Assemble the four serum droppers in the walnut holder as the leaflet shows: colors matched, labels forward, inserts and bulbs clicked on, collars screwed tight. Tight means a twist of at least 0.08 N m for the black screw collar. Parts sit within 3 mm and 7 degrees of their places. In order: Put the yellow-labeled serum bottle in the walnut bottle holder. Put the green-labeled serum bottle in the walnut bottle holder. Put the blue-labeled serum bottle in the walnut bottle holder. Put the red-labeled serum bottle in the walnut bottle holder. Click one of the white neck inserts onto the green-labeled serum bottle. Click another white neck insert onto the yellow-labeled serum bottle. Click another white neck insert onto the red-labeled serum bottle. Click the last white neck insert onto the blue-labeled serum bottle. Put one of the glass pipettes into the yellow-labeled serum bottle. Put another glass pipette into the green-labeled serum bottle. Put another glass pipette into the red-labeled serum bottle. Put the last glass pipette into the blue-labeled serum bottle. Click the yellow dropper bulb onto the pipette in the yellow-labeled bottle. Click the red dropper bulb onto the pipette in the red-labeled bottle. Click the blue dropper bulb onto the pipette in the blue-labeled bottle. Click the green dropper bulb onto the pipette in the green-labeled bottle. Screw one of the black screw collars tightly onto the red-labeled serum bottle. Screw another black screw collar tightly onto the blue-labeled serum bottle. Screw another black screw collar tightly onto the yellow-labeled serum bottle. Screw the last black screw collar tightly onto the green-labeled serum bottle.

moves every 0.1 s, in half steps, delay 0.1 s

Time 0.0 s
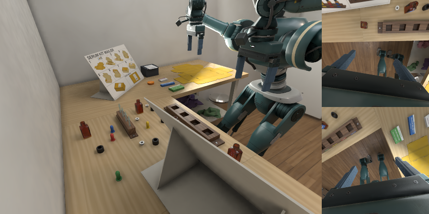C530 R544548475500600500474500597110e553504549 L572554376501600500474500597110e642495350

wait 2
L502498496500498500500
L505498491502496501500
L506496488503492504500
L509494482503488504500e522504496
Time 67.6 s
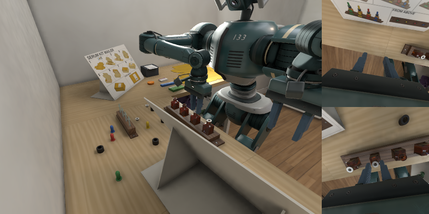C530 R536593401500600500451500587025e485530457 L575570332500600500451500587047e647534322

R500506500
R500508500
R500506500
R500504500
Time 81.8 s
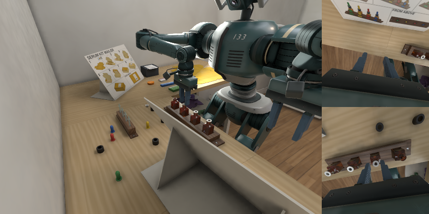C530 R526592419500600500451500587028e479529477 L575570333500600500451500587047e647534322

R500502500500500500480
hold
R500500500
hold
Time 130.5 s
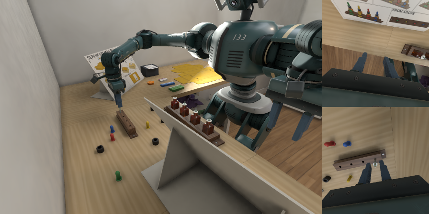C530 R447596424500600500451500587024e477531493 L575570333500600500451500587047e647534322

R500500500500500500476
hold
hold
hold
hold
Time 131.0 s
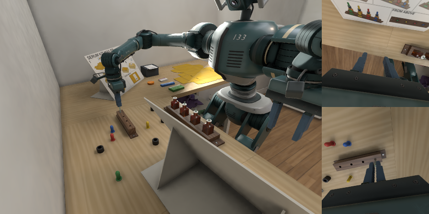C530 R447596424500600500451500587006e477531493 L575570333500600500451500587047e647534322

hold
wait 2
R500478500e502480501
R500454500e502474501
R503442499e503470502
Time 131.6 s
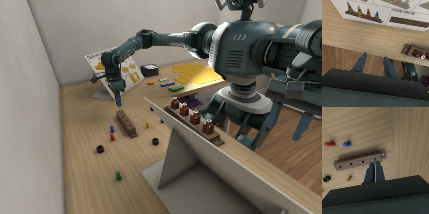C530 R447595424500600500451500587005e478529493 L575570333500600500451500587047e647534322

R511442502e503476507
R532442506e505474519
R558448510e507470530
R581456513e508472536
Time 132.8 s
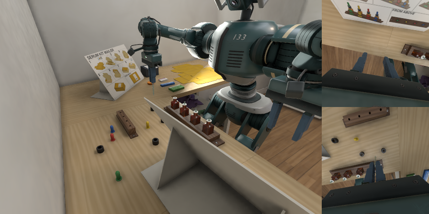C530 R493570432499600500451500587005e482515507 L575570333500600500451500587047e647534322

R599514514
R578520511
R552520506
R527512502498500499500
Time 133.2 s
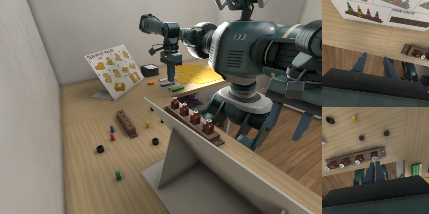C530 R513572436499600500451499587005e482513505 L575570333500600500451500587047e647534322

hold
hold
hold
hold
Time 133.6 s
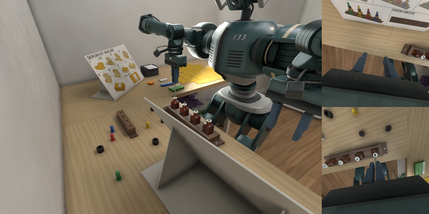C530 R516574436500600500451500587005e482513504 L575570333500600500451500587047e647534322

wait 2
R500514500
R498530499
R500540500
R500544500
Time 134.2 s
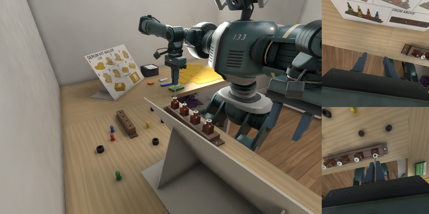C530 R516577436500600500451500587005e481515503 L575570333500600500451500587047e647534322

R500546500e495516492
R500546500
R500542500
R500538500
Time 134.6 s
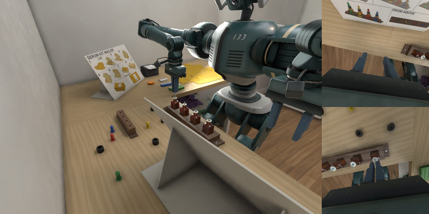C530 R516587436500600500451500587005e480519502 L575570333500600500451500587047e647534322

R500528500
R500518500
hold
R500502500
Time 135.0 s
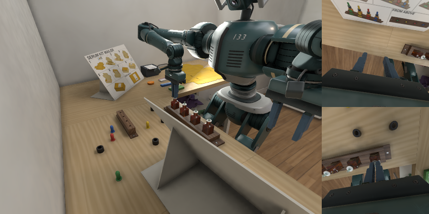C530 R516593436500600500451500587005e479523501 L575570333500600500451500587047e647534322

hold
hold
R500502500502500501513
hold
R500500500500500500500
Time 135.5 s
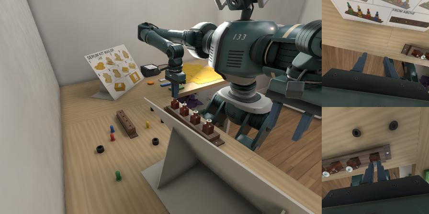C530 R516593436500600500451500587010e479523500 L575570333500600500451500587047e647534322

hold
hold
R500500500
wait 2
R500482500500500500514
R498464499
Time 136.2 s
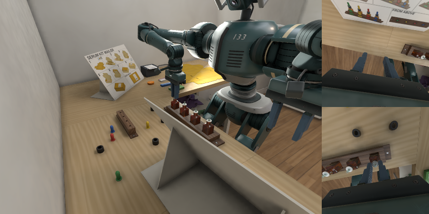C530 R516593436500600500451500587018e479523500 L575570333500600500451500587047e647534322

R491462492
R479474480
R462496463
R445512445e496504465
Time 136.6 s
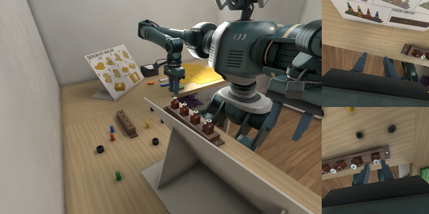C530 R514587434500600500451500587032e480520501 L575570333500600500451500587047e647534322

R436528437
R432536435
R430542434
R430544434
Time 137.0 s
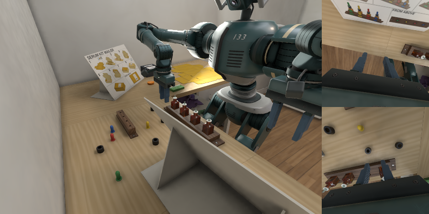C530 R501592421500600500451500587032e478523492 L575570333500600500451500587047e647534322

R434544436
R438542441
R451536453
R466526467
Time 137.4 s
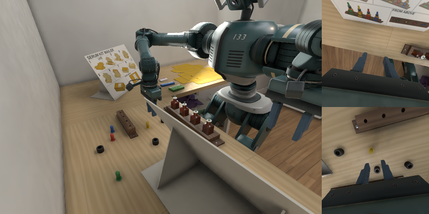C530 R487601407500600500451500587032e478529480 L575570333500600500451500587047e647534322

R483512482
R494504494500500500500
hold
hold
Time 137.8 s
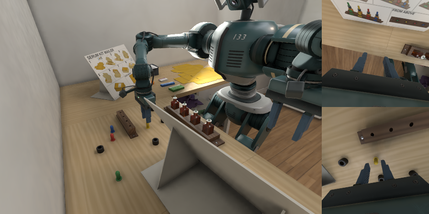C530 R482604403500600500451500587032e479532476 L575570333500600500451500587047e647534322

hold
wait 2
R501516503
R501530503e500508496
R501538503
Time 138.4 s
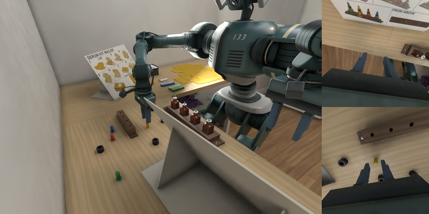C530 R482605403500600500451500587032e479532476 L575570333500600500451500587047e647534322

R500536500
R500532500
R500522500
hold
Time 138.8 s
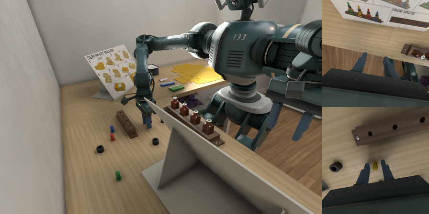C530 R482613403500600500451500587032e479536475 L575570333500600500451500587047e647534322

hold
R501500498500500500468
hold
hold
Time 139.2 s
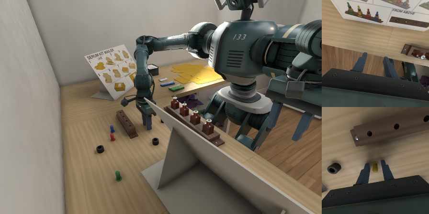C530 R482614403500600500451500587032e479536475 L575570333500600500451500587047e647534322

hold
hold
hold
hold
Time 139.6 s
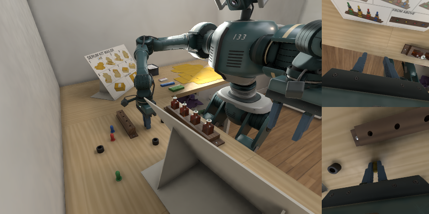C530 R482614403500600500451500587012e479536475 L575570333500600500451500587047e647534322

hold
R502480501
R507460500
R527442498
R550434498
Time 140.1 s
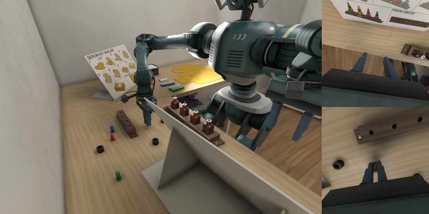C530 R484609403500600500451500587012e479534476 L575570333500600500451500587047e647534322

R570432496
R585436496500500500500
R592444496
R595450495e512462472
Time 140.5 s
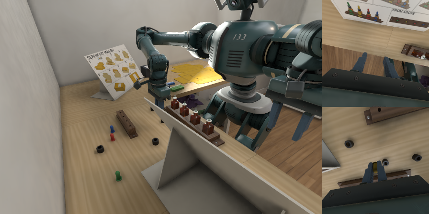C530 R497596403499600500451500587012e479526475 L575570333500600500451500587047e647534322

R597454494
R600462494
R602476495
R596490496
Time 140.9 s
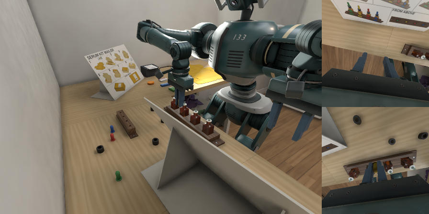C530 R521585402499600500451499587012e483519467 L575570333500600500451500587047e647534321

R575504497
R550514498
R524512499
R507504500498500499500
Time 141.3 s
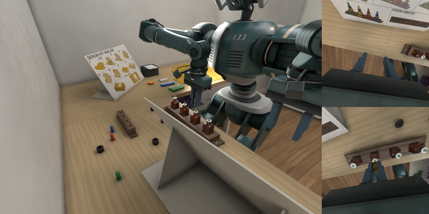C530 R535586401499600501451499587011e487518458 L575570332500600500451500587047e647534321

hold
R500500500
hold
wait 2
R498506499
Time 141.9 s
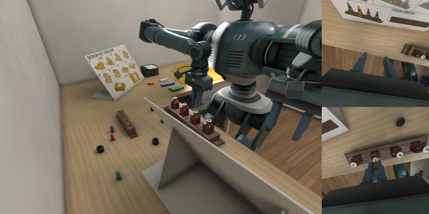C530 R536587401500600500451500587012e487518457 L575570333500600500451500587047e647534322

R498512499
R498518499
R500518500
R500518500
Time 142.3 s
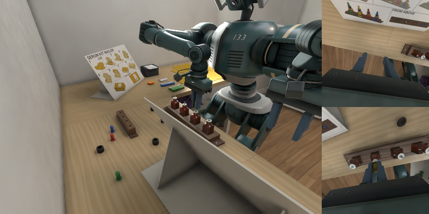C530 R535589401500600500451500587012e487519457 L575570333500600500451500587047e647534322

R500520500
R500520500
R500518500
R500520500
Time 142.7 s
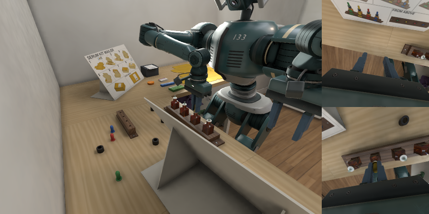C530 R535593401500600500451500587011e486521456 L575570333500600500451500587047e647534322

R500524500
R500524500
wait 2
R499516502e501500498
R499506502
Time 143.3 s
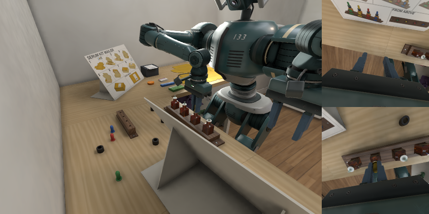C530 R535593401500600499451500587011e486522456 L575570333500600500451500587047e647534322

R500496500
R500486500
R500476500
R500474500
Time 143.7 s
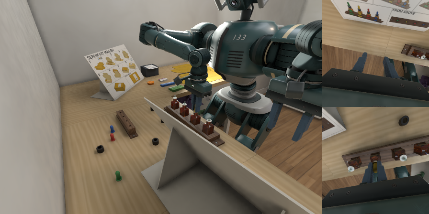C530 R535592401500600500451500587012e487520457 L575570332500600500451500587047e647534322

R500478500
R500484500
hold
R500496500
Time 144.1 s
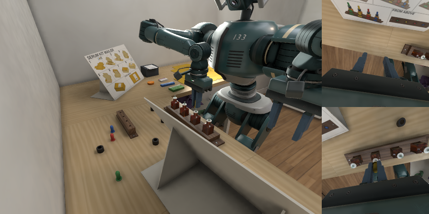C530 R535587401500600500451500587012e487518457 L575570333500600500451500587047e647534322

hold
R500500500
hold
hold
R500508500
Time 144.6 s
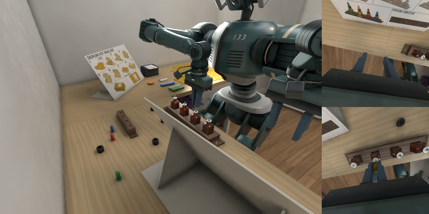C530 R535587401500600500451500587012e487518457 L575570333500600500451500587047e647534322

R500516500
R500522500
R500524500
R500522500
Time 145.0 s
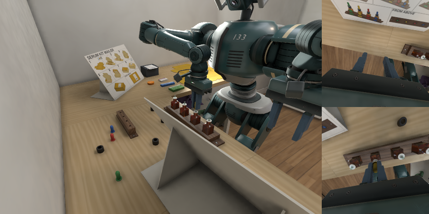C530 R535590401500600500451500587012e487519457 L575570333500600500451500587047e647534322

R500516500
R500508500
R500504500500500500515
hold
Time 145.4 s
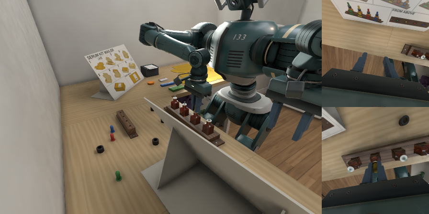C530 R535593401500600500451500587012e487521456 L575570333500600500451500587047e647534322

hold
hold
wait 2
R500478500500500500505
R500458500
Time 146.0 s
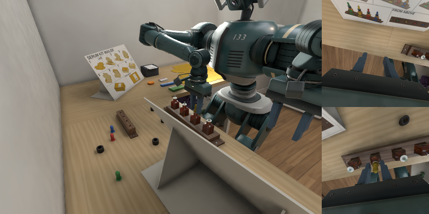C530 R535593401500600500451500587027e487521456 L575570333500600500451500587047e647534322

R497450501
R489456498
R466470493499502502500
R441486489497504505500
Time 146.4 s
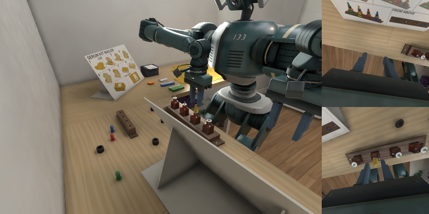C530 R535585401500600500451500587032e487517458 L575570333500600500451500587047e647534322

R417502486498504508500
R403514482498506508500e488506528
R397520481495506509500e489508526
R397522481495506509500
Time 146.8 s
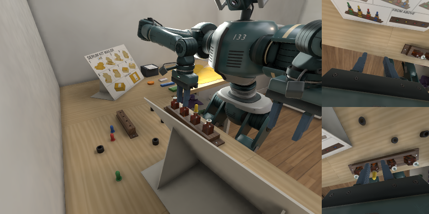C530 R518583398495600498454500589032e484517464 L575570333500600500451500587047e647534322

R398526482496508510500
R398528482495508511500
R398528482495508511500
R398528482495508511500
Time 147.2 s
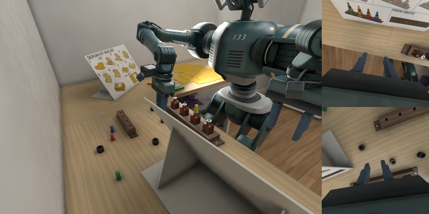C530 R496589393489599495459500591032e482521468 L575570332500600500451500587047e647534322

R398528482495506511500
R398528482495506511500
R398530482496506510500
R401530481496506510500
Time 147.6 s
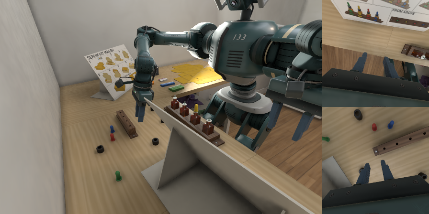C530 R473595389481598492463500593032e481526467 L575570333500600500451500587047e647534322

R403530482496506510500
R409528484496506510500
R427522485498504508500
R451516488497502505500
